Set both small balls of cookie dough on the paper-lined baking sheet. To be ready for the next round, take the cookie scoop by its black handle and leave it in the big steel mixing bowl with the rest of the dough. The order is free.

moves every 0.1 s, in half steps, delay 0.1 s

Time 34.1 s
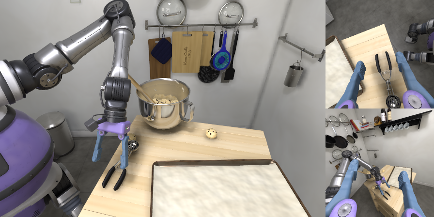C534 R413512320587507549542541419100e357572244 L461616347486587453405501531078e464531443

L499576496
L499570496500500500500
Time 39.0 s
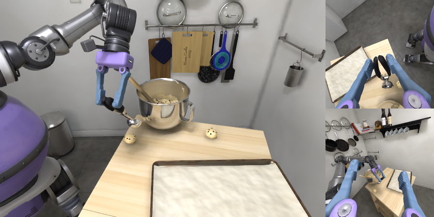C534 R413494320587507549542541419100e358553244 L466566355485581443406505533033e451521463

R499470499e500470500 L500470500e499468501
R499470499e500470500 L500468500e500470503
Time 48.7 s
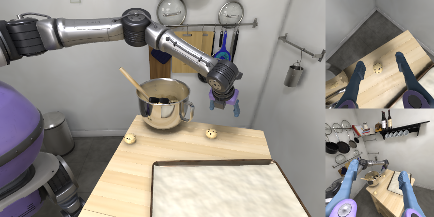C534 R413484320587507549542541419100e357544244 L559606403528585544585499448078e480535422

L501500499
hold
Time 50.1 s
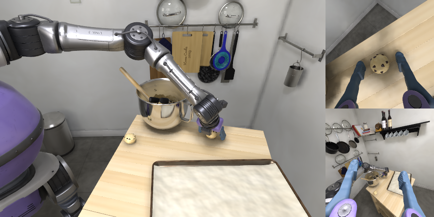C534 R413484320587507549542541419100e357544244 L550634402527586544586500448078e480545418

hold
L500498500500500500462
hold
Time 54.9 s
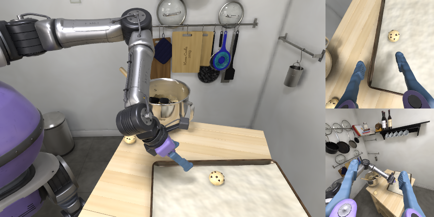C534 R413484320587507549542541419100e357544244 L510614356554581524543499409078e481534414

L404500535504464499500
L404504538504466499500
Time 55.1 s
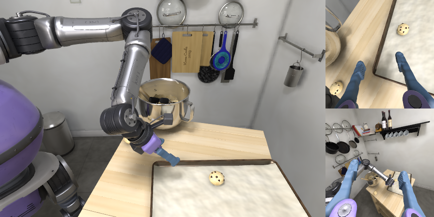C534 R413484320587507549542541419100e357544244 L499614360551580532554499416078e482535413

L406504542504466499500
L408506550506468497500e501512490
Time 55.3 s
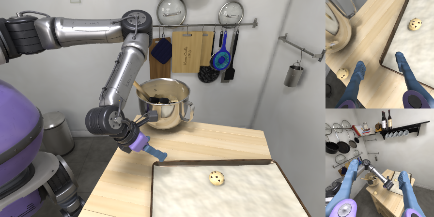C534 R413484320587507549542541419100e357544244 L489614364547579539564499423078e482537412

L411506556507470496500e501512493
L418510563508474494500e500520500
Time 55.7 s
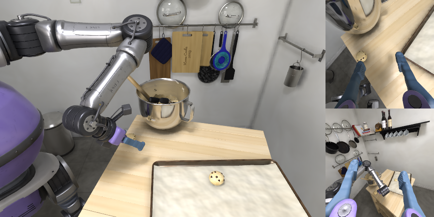C534 R413484320587507549542541419100e357544244 L470616376542575551578499438078e482540412

L455514560510490496500e497520509
L475510540507494499500e497514509
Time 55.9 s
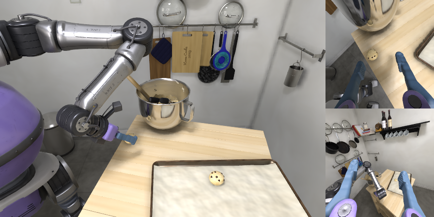C534 R413484320587507549542541419100e357544244 L464617384541572556582499442078e481543413

Le499506504
hold
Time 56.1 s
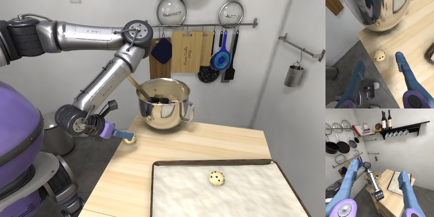C534 R413484320587507549542541419100e357544244 L462618387540571558583500444078e481543414

L500500500
hold
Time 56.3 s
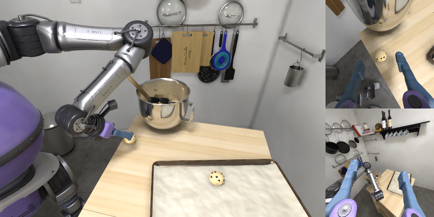C534 R413484320587507549542541419100e357544244 L462618387540571559583500444078e481543414

L506516508
L517542525
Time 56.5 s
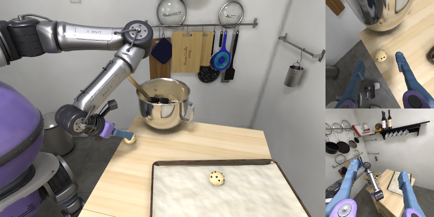C534 R413484320587507549542541419100e357544244 L462619388540571559583500444078e481544415

L524558535
L526560537
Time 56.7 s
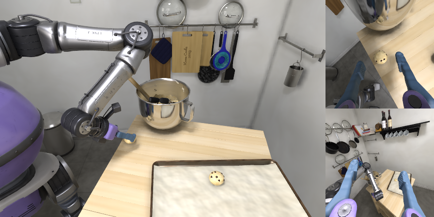C534 R413484320587507549542541419100e357544244 L465626392540571559583500444078e480546418

L519548530
L513532521
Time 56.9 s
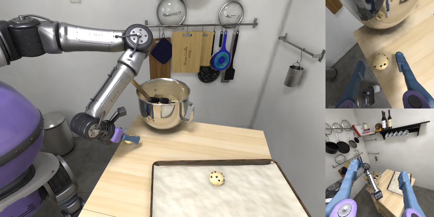C534 R413484320587507549542541419100e357544244 L468631395539571559583500444078e480547420

L509518511
L503508503
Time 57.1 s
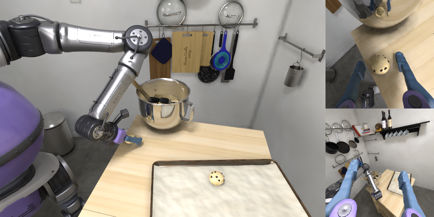C534 R413484320587507549542541419100e357544244 L469634397540571559583500444078e479548421

hold
hold
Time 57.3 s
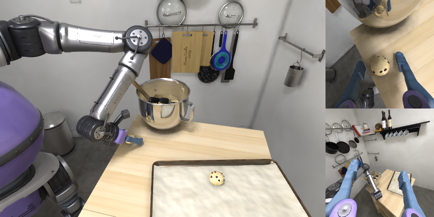C534 R413484320587507549542541419100e357544244 L468634397540571559583500444078e479548421

hold
L500500500500500500462
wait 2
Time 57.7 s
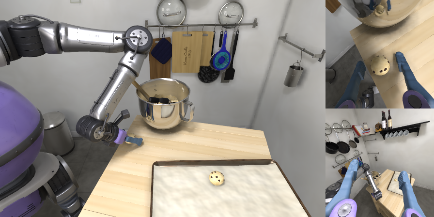C534 R413484320587507549542541419100e357544244 L468634397540571559583500444078e479548421

hold
hold
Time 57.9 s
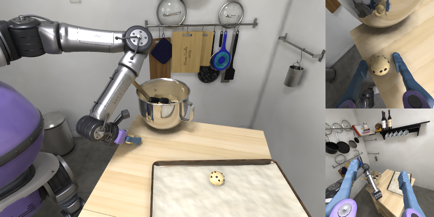C534 R413484320587507549542541419100e357544244 L468634397540571559583500444041e479548421

L500500500500500500497
hold
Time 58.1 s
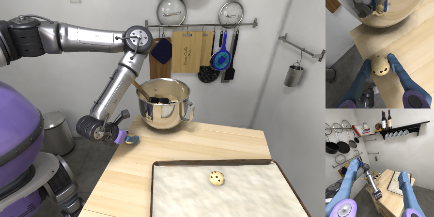C534 R413484320587507549542541419100e357544244 L468634397540571559583500444039e479548421

hold
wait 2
L503478497e501484504
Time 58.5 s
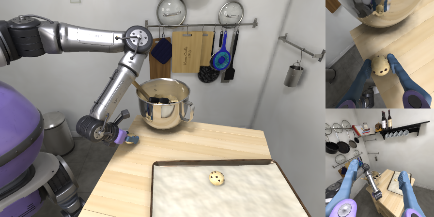C534 R413484320587507549542541419100e357544244 L468634397540571559583500444038e479548421

L507456493500504500500e500474508
L520442477501510499500
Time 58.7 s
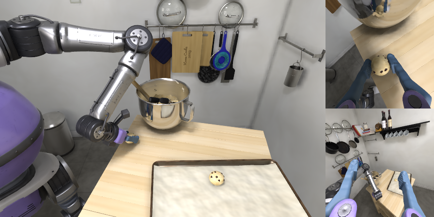C534 R413484320587507549542541419100e357544244 L469631396540571558582500443038e480545422

L536438460501518499500
L553448443501526499500
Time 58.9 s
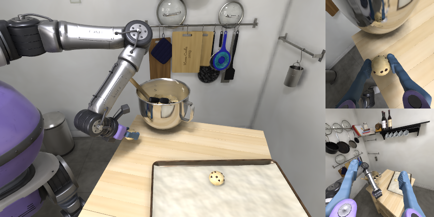C534 R413484320587507549542541419100e357544244 L472624393543570556579500439038e480542422

L564464432501532499500
L569480424503534497500e508480463
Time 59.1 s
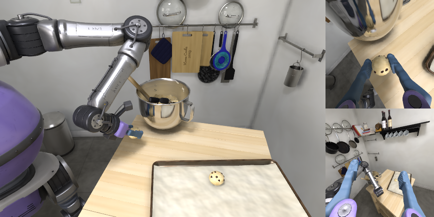C534 R413484320587507549542541419100e357544244 L478619387549570552572500431038e480539420

L567488426503534497500e508480460
L566494427500536497500e504482465
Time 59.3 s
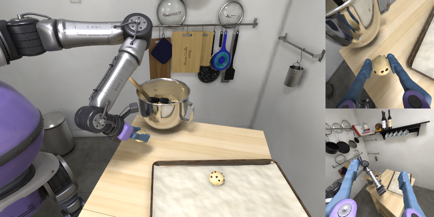C534 R413484320587507549542541419100e357544244 L486617378556569546563500422038e481537415

L563496430500536497500
L559498434500536497500
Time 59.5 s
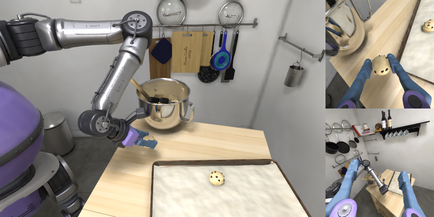C534 R413484320587507549542541419100e357544244 L493617370562568538552500415038e482535412

L555500439500536497500e501510496
Re499500499 L550502440500536497500e500518506
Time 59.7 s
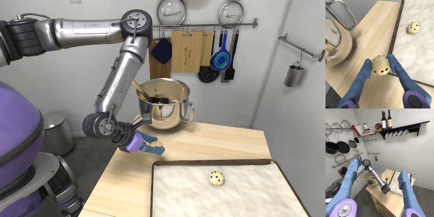C534 R413484320587507549542541419100e357544244 L499616363567568530540500408038e482536411

Re497500497 L548506446499536499500e499520510
L545510449499536499500e499512507
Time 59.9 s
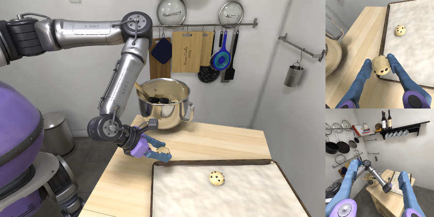C534 R413484320587507549542541419100e357544244 L505617357571567520527500404038e482538412

L545516452500534497500e500508503
L541530453500534497500e500514492
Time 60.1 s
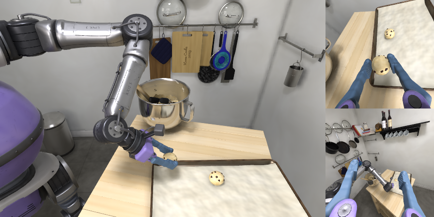C534 R413484320587507549542541419100e357544244 L510618351574567511514500401038e482539411

L536548457499532499500e500524492
L525556472499524499500e499534493
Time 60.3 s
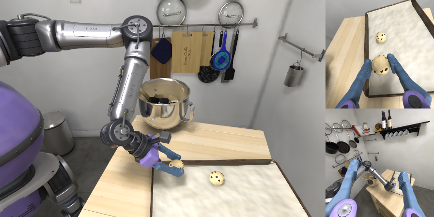C534 R413484320587507549542541419100e357544244 L514622346575566502502500400038e482541410

L513554487500512500500e497538494
L503538494
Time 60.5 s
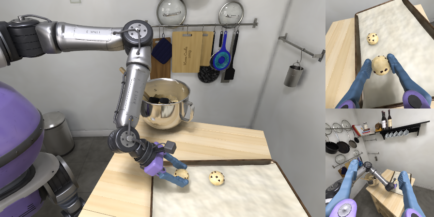C534 R413484320587507549542541419100e357544244 L517628343575566496495500400038e481545409

L500524497
L500510500499502499500
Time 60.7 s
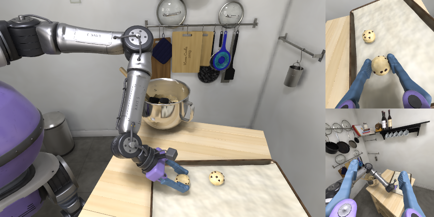C534 R413484320587507549542541419100e357544244 L517632342575566496494500400038e481547408

hold
hold
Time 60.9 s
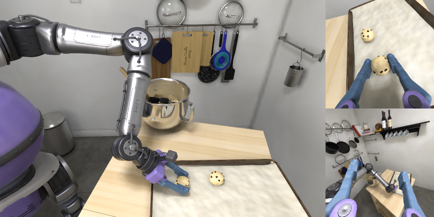C534 R413484320587507549542541419100e357544244 L517632343576565495493500400038e481547409

hold
L500500500500500500540
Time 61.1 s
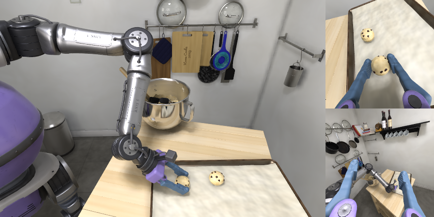C534 R413484320587507549542541419100e357544244 L517632343576565495493500400038e481547409

hold
hold
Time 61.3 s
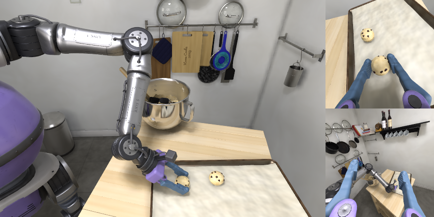C534 R413484320587507549542541419100e357544244 L517632343576565495493500400043e481547409

hold
hold
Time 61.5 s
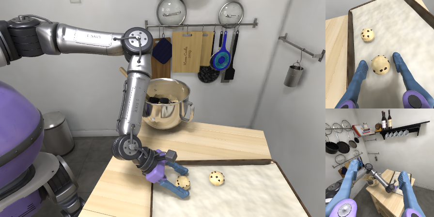C534 R413484320587507549542541419100e357544244 L517632343576565495493500400078e481547409

hold
L497498500
L489480500
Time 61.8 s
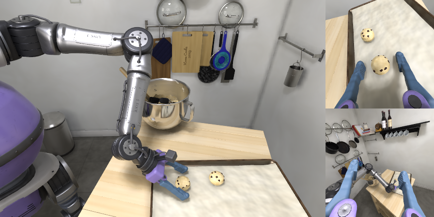C534 R413484320587507549542541419100e357544244 L517632343576565495493500400078e481547409

L480458500
L470434502
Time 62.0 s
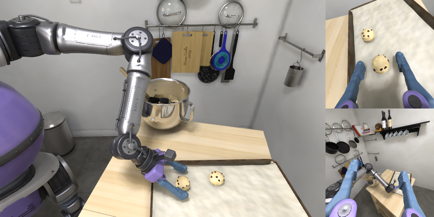C534 R413484320587507549542541419100e357544244 L516629343576565495493500400078e481545410

L460418503
Re500500500 L458410503e499460524
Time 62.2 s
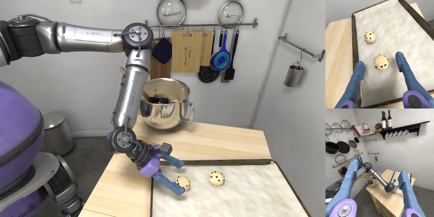C534 R413484320587507549542541419100e357544244 L512621343576565494493500400078e481542414

L458414503e500460520
L466430503
